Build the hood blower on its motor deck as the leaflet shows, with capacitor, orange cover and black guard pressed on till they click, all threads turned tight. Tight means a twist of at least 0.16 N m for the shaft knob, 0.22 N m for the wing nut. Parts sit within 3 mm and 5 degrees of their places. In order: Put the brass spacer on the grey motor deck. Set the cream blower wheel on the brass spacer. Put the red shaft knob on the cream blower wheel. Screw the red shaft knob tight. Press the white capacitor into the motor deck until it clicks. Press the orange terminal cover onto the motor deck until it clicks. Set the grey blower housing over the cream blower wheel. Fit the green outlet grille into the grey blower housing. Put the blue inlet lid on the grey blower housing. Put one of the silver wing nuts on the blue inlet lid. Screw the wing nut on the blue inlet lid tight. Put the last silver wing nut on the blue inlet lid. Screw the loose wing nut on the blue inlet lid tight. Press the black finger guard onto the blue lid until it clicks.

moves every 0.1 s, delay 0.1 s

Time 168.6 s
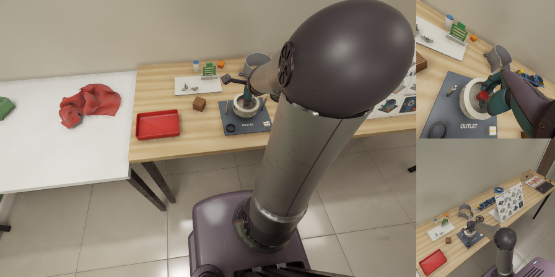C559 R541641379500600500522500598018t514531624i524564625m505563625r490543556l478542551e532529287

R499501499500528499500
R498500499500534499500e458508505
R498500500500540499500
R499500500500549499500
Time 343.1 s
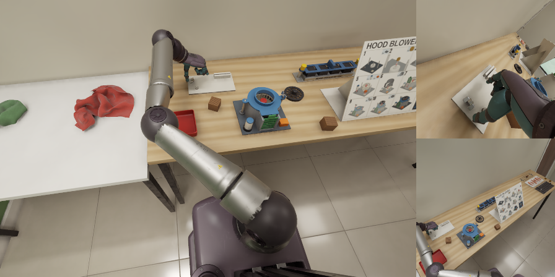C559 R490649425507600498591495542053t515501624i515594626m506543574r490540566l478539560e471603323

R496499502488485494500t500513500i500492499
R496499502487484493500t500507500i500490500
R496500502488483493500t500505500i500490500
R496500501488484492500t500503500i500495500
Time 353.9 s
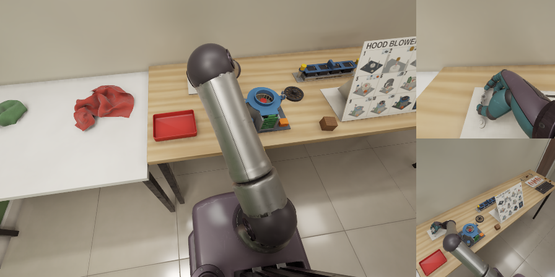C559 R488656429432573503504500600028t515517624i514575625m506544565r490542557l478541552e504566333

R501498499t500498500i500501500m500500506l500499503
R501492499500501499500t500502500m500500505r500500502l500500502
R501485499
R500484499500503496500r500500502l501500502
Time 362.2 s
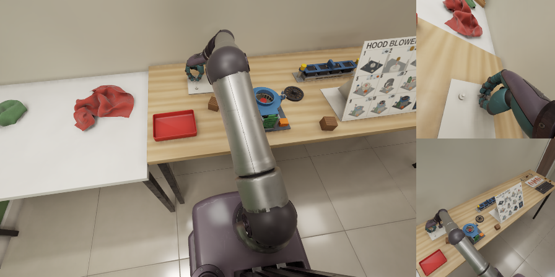C559 R487655428494600502404494529010t515534624i523558625m506561625r490540566l478539559e514573341

R501498499t501511497r500500497
R501494499i499494498m500495498r500500497l501501498
R501489499l501500498
R501484499r500500497l500500498
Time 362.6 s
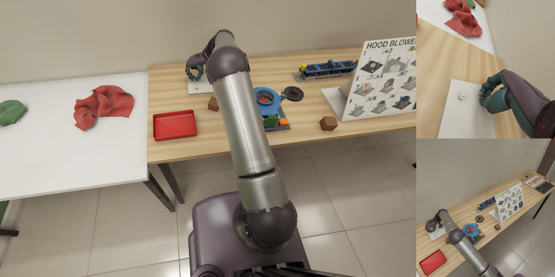C559 R487655428494600502404494529006t515537623i524556624m506559624r490540562l479540556e514573340

R501483499t501511496m500494498r500500497l500500498
R501485499
R501489499r500501498l500501498
hold
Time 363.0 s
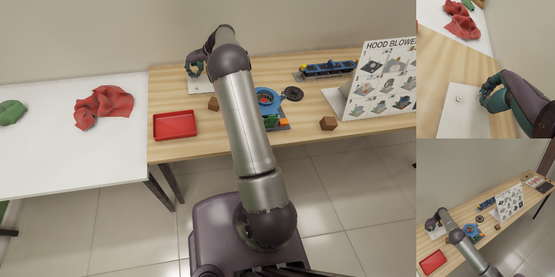C559 R487650428494600503405494529006t515537623i524556625m506559625r490540558l479540553e515570339

hold
Ri498494498r500501499l500501499
hold
hold
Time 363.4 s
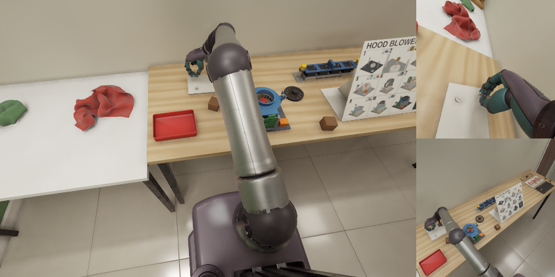C559 R487649428494600503404494529006t515537623i524556625m506559625r490541557l478541552e515570339

R501490499r499501499l500500499
R503479497
R508464492500501500500
R515454485500502500500e502472482
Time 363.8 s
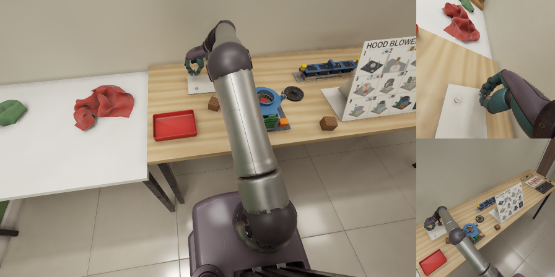C559 R487646428494600502404494529006t515537623i523557625m506559625r490542556l478542551e515569338

R526452474500504500500e504461473
R537456463500505500500e507455465
R546467454500506500500e512454461
R552478449499506500500e514457460
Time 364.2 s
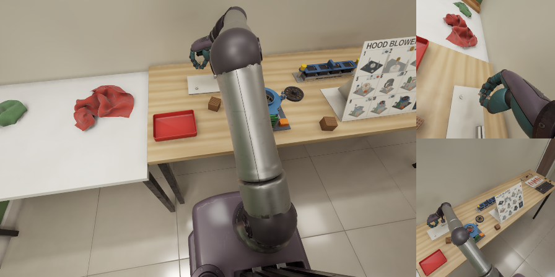C559 R496631419494600503406494533006t515537623i523557625m506559625r490542556l478542551e516557330

R554489447499506500500t500510497r500501499e516462461
R555495446499506500500e517467463
R556499445500506500500e518471464
R555500445500507500500e518475465
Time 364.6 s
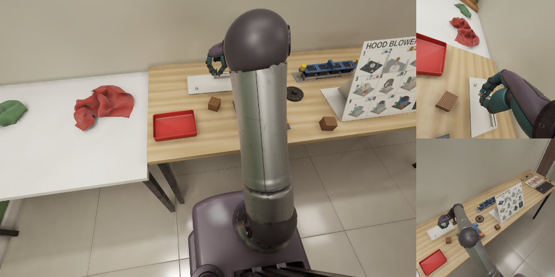C559 R513627403494600503409493540006t515537624i523556625m506559625r490543556l478542551e521544317

R554501446499507500500e517479467
R552502448499506500500
R545504455499505500500
R537505463500504500500
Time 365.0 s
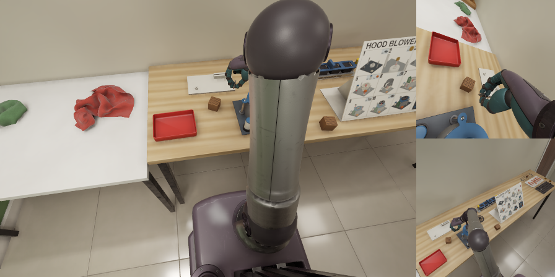C559 R530627385494600504412493547006t515537624i523556625m506559625r490543556l478542551e527536305

R525506475
R516506484499502499500
R508505492
hold
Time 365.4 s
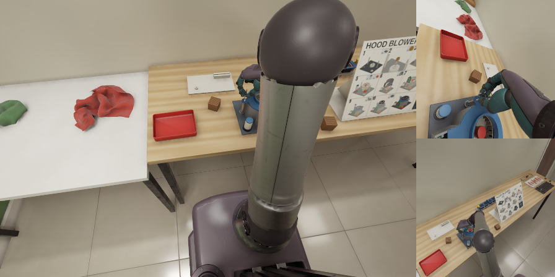C559 R539630377495600503414494550006t515537624i523556625m506559625r490543556l478542551e530533301

R501500498500500500500
hold
hold
hold
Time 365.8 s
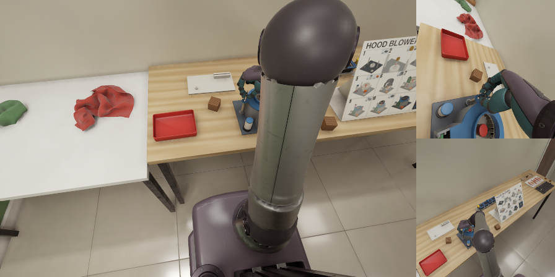C559 R539630377495600503414494550006t515537624i523556625m506559625r490543556l478542551e530533301

hold
hold
R500500499
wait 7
R500504500
R500508500
R499510500
R500508500
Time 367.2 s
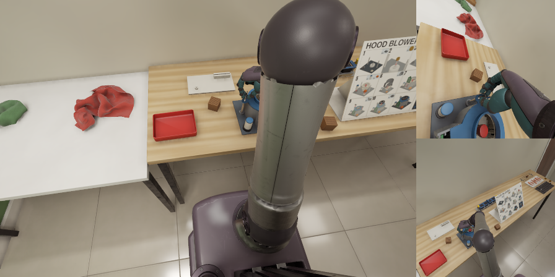C559 R539631377495600503414494550006t515537624i523556625m506559625r490543556l478542551e530533301

R500507499t501512496i499495498
R501506499
R501506499
R501505499
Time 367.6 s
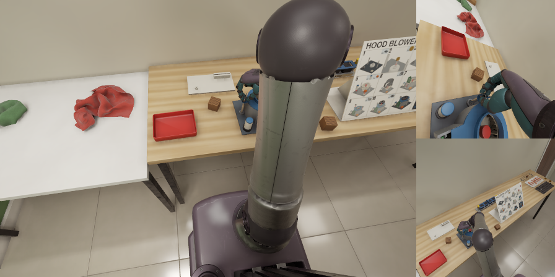C559 R539634377495600503414494550006t515537624i523556625m506559625r490543556l478542551e530534303

hold
hold
hold
R500500500500512500500
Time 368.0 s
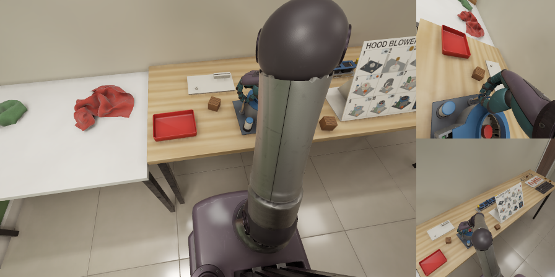C559 R539635377495600503414494550006t515537624i523556625m506559625r490543556l478542551e530534304

R499500499500525500500
R499499499500544500500t501513495m500494497
R498499499500556500500e491484451
R499500499501557500500
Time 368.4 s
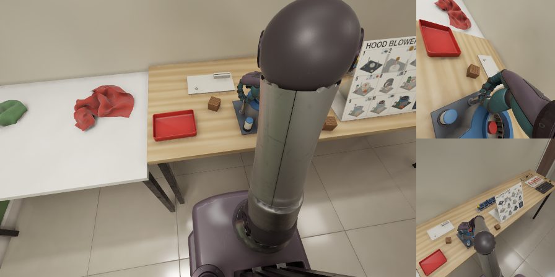C559 R538635377496600504432494573006t514536624i523556625m506559624r490543556l478542551e529532298

R499500499501552500500t502516494i499494498m500493497
R500500499500546500500t503518493m500492496
R500500499500541500500t503518493i499493498m499491496
R499500499500536500500m499490496
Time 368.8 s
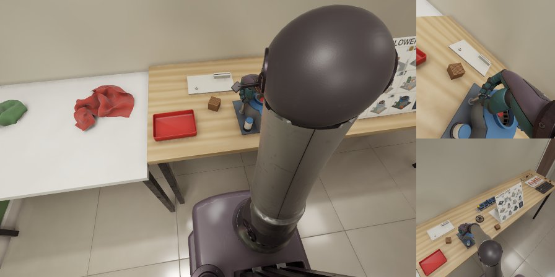C559 R538636377499600505484495599005t513537623i524556625m507560625r490543556l478542551e527528285

R499500500501533499500t503515495i498493498m499490496
R500500500501531499500t503516494e437514498
R500500500500531499500t503514495e423523500
R500500500500535500500t503513496i499495498m500492497e408538501
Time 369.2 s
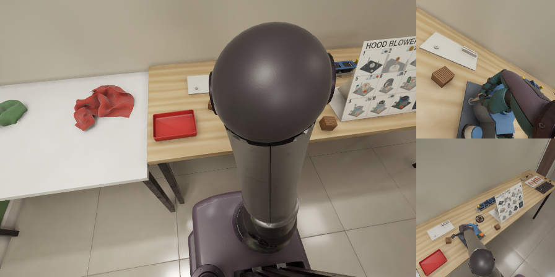C559 R538636377501600506522494597005t514538623i523555625m506560625r490543556l478542551e516530281

R500500500500541500500t503512496e398555503
R500499500500547500500t503511496i499496498m500493497e400568506
R499499501500553499500t503510497i499497499m500494498e413574513
R500500501500559499500t503509497m500493497e428579523
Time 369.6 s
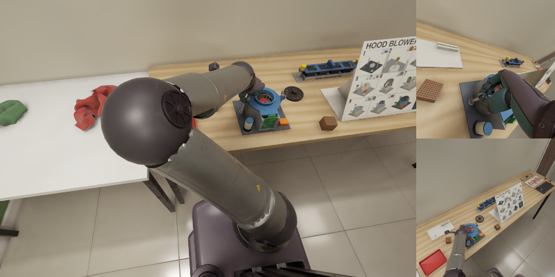C559 R538635378503600505563495578006t514537623i523556625m506560625r490543556l478542551e486544282

R501500501500565499500t503511496i499496498m500492496
R502500501500569499500t502510497i499496499
R502501500499572500500t501510497m499489496
R502500500499572500500t502514495i499494498m499488494
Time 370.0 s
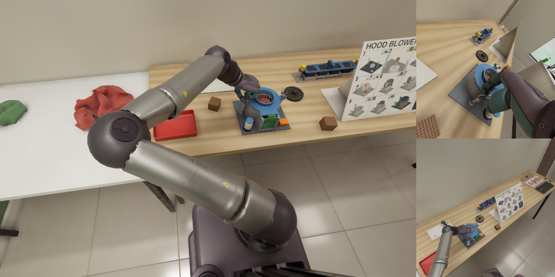C559 R538635378506600502598494517005t515538623i523555625m507561625r490543556l478542551e466570292

R502501499499572500500t501512496m499489495
R502501499499572500500t501510496i499495498m500490496e532531570
R502501498500572501500t500509497i499497499m500491497e544514567
R502501498500571501500t500507498i499498499m500492497e556490558
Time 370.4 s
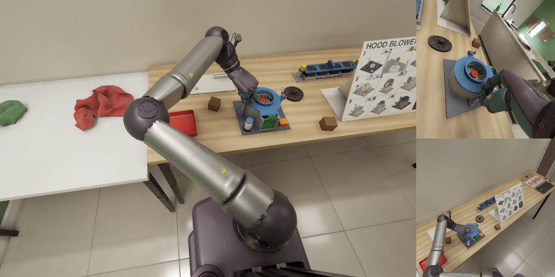C559 R538636379506600497580494440005t516538623i523555625m506561625r490543556l478542551e469585313

R502500498500564502500t500508498i499497499e560469543
R501500498499553502500t500507498m499493497e563453528
R500498498499535502500t500504499i500499500m500497499e550457514
R499497498500519501500t500500499i500501500m500501500
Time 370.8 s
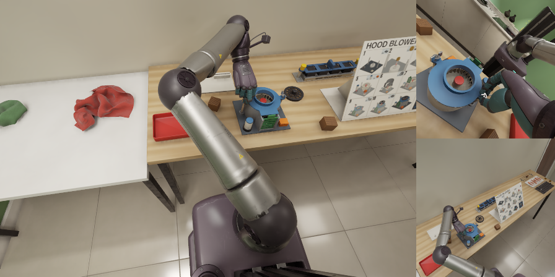C559 R539636378502600494522494403005t516537624i523555625m506561625r490543556l478542551e486579329

R499493497t500498500i500503500m500503500e518479499
R501488497t500496500i500505500m500504500e513481496
R502484497501491501500t500493500i500509500m500506500r500499502l500499501e507480491
R503484498500479501500i500508500m500504500r500498506l501498505e498482486
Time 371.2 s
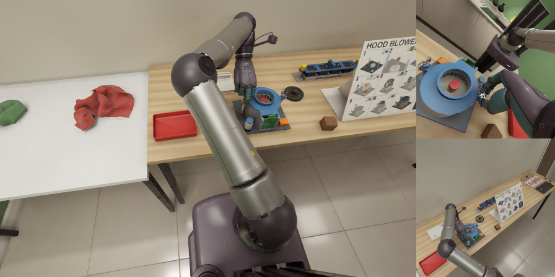C559 R539633378501600494511494401013t515534624i524559625m507565625r490543556l478542551e496570330

R501488500500460501500t500496501m499500500r500499504l501499504e485482475
R499493501500444500500t500498501m500498500r500498504l500500504
R498497501500432500500r500499505l500499504
R498498500500427499500l501499504
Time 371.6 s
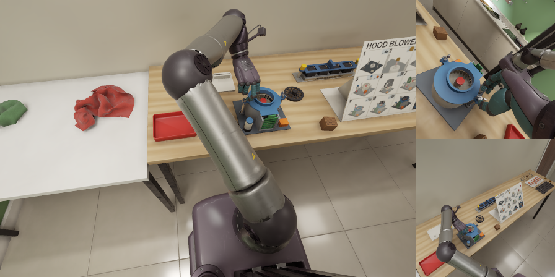C559 R539630378503600495553494416023t515528624i524566625m506566625r490540561l478540556e493563323

R498499500500425499500
R498499499500424499500r500500502
R498500499500424500500l500500501
R498500498500424500500
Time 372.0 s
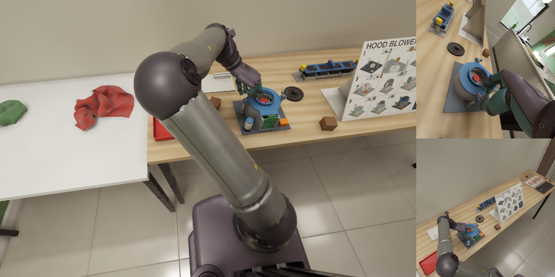C559 R539629379506600499598494484023t515528625i524566625m507566625r490540566l479539559e488551303

R498500498500425500500
R498501497501425500500
R498501496501434500500
R498501496501446500500
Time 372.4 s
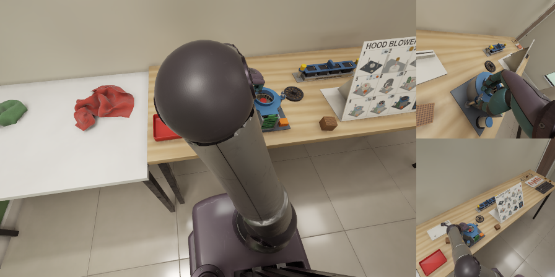C559 R538630379505600503578495563023t515528625i524566625m507566625r490540566l478539560e502535284

R498500497501457500500
R499500497501462500500
R500499497501466501500
R502499498501471501500
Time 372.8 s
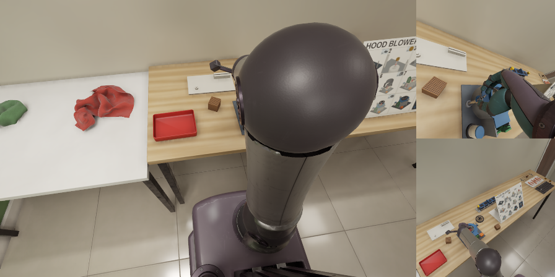C559 R537630378503600505537495593023t515528625i524566625m507566625r490540566l478539560e521528278

R502498499501476500500
R502499499500478500500
R501499498500479499500
R501499498500478500500
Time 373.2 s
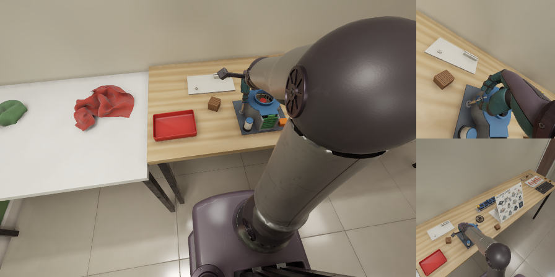C559 R537630378501600505509495599023t515528625i524566625m507566625r490540566l478539560e532527277

R501498498501478500500
R501499498501476500500
R501499498500471500500
R501499499500466500500
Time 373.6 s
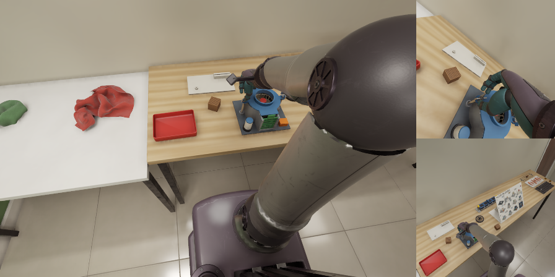C559 R537630377500600505484495599023t515528625i524566625m507566625r490540566l478539560e537527278

R501498500501463501500
R502499499501455501500
R502499499501444501500
R503499498500434500500e522516551
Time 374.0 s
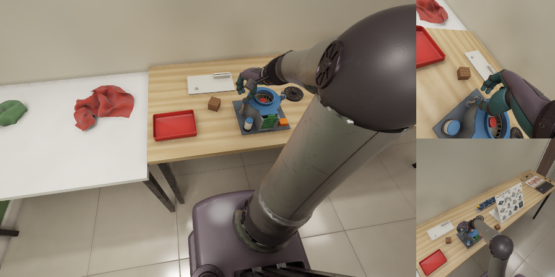C559 R537630377497600505443494582023t515528625i524566625m507566625r490540566l478539560e541528283

R504500498500428500500
R504500498500425500500
R505501498499425500500
R505501499499425500500
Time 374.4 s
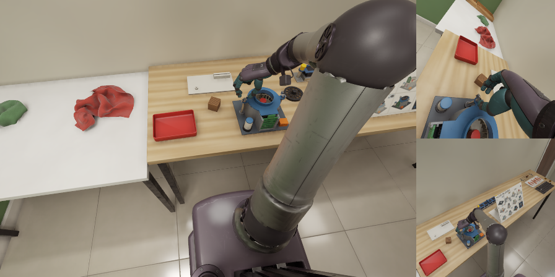C559 R538629377494600502401494516023t515528625i524566625m507566625r490540566l478539560e548533300

R504501500499425500500
R503500501499425500500e498533549
R503500501499425499500
R502500502499425498500
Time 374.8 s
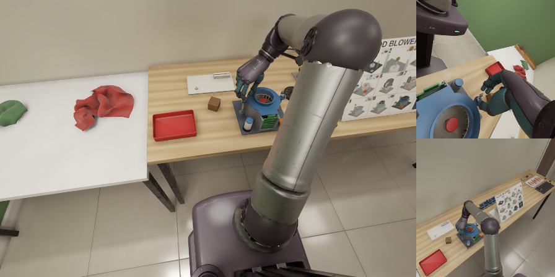C559 R539630377494600497423494436023t515528625i524566625m507566625r490540566l478539560e553544317

R501500502500425498500
R500502502500432499500e494515517
R499504501499444499500e518517513
R500506502500459498500e534521512
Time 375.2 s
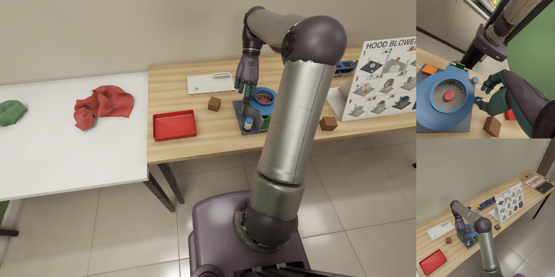C559 R539630377498600494493494400023t515528625i524566625m507566625r490540566l478539560e548550326

R501510502501476499500e531519510
R500512501t500506500i500496500m500495500
R499512500
R499510499t500506500m500495500
